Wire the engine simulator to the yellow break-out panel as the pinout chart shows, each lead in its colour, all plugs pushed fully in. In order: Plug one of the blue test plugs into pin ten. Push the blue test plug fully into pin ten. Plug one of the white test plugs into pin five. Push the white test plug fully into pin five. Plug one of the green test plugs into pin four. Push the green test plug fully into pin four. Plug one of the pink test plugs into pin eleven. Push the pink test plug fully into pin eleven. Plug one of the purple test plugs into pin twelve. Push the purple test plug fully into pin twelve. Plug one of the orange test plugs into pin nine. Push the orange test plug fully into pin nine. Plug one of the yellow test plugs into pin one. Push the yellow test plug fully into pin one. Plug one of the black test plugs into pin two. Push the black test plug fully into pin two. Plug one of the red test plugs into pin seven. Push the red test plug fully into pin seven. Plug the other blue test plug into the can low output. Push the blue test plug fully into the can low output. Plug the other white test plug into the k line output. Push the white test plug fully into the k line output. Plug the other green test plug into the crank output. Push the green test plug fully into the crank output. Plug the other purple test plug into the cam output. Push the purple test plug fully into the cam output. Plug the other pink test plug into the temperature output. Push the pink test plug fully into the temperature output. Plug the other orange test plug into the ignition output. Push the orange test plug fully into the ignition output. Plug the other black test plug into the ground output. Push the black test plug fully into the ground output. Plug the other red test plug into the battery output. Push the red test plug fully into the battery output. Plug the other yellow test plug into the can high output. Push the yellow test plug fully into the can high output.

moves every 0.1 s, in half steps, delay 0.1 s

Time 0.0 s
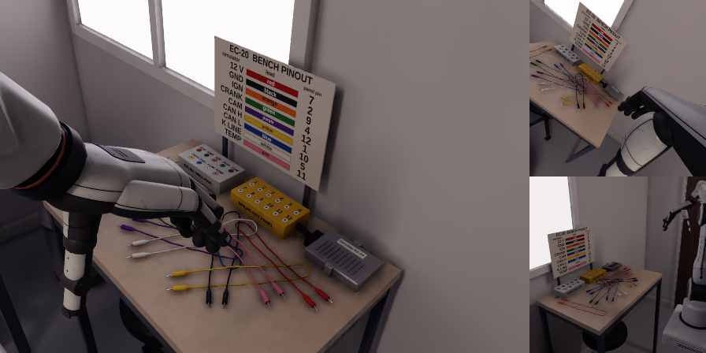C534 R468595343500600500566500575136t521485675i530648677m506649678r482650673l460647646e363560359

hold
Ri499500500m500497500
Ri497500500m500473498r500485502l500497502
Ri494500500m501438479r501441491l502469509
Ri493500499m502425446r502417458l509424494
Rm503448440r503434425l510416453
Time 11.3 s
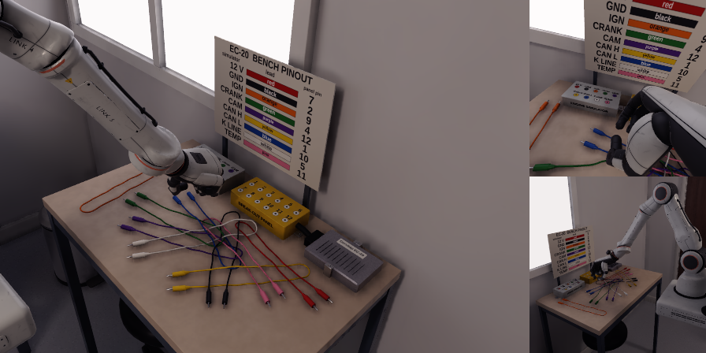C534 R460672486477591534579497561004t524548655i526585657m509562605r486557594l470556585e402537397

R478504504503498507500
R486502503
hold
R498500498
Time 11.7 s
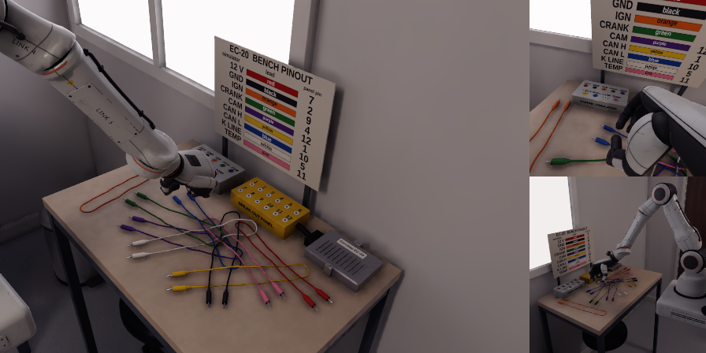C534 R455674488472589535578500562004t524548655i526585657m509562605r486557594l470556585e402537398

hold
hold
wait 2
R500496498
R499496496
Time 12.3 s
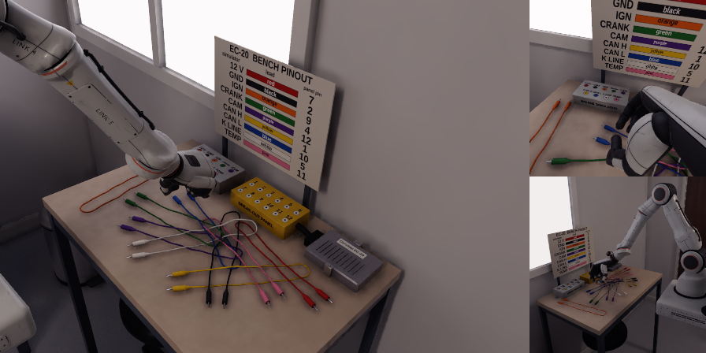C534 R455674488472589535578500562004t524548655i526585657m509562605r486557594l470556585e402537398

hold
R499498496
hold
hold
R498508498t500499500i499502500
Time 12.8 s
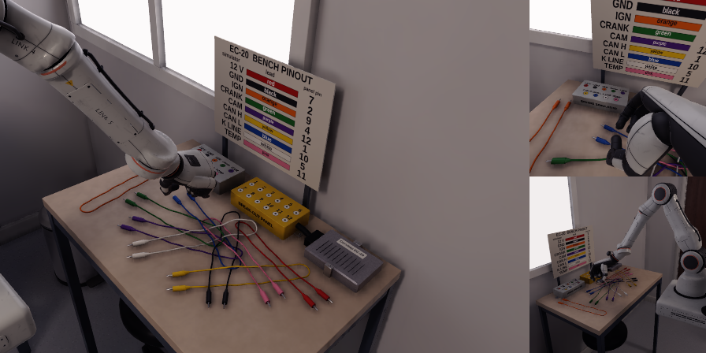C534 R455674487472589535578500562004t524548655i526585657m509562605r486557594l470556585e402537398

R498520498
R500536500
R500546500
R500552500
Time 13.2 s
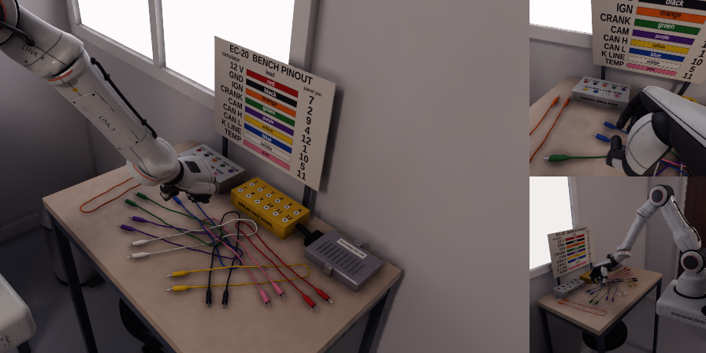C534 R455681487472589535578500562006t524547655i525587657m509562605r486557594l470556585e406541402

R500550500502502500500
R500538500
R500524498
R500510498
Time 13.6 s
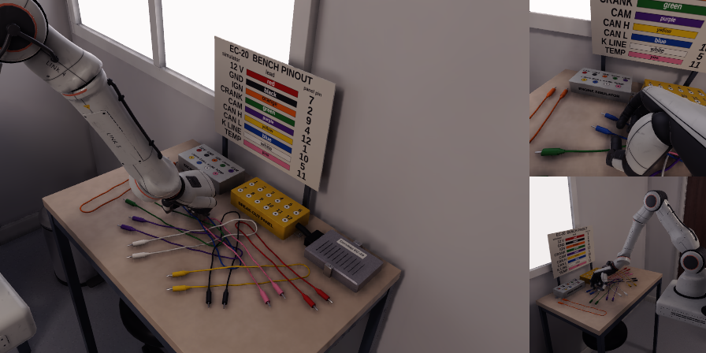C534 R455690488472589536579500562006t524547655i525587657m509562605r486557594l470556585e411545406

R500502498500502500500
hold
R498498498
hold
R500500500
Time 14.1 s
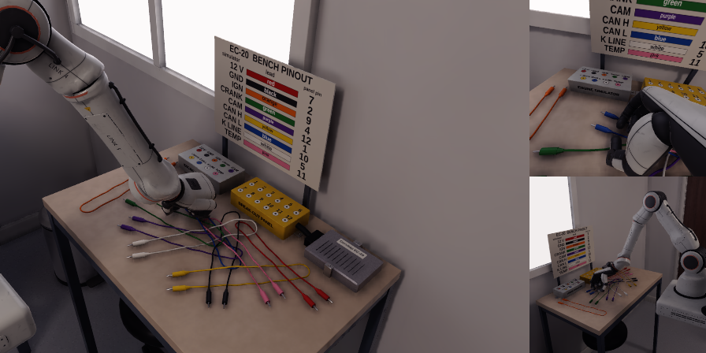C534 R455691488472589536579500561006t524547655i525587657m509562605r486557594l470556585e411546406

R500502502
R500504502
R500504500
R500504500
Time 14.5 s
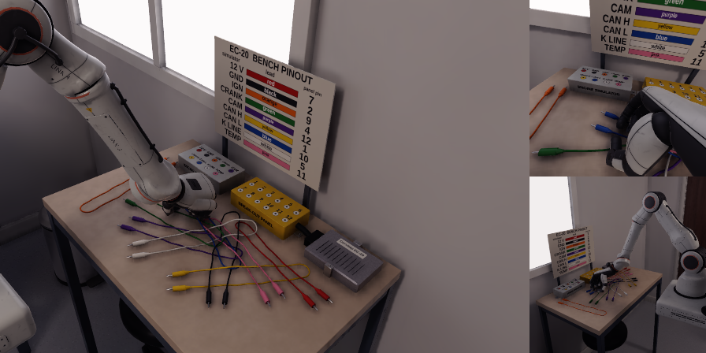C534 R455691488472589536579500561006t524547655i525587657m509562605r486557594l470556585e412547407

R500504502
R500506502
R502506502
R500498498
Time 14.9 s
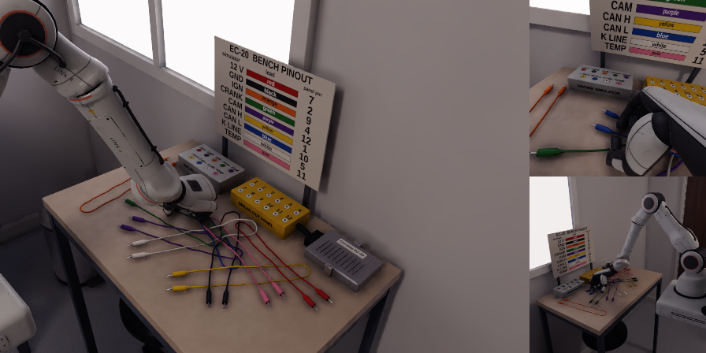C534 R456693489472589536579500561006t525547655i525586657m509562605r486557594l470556585e413548408

hold
hold
hold
hold
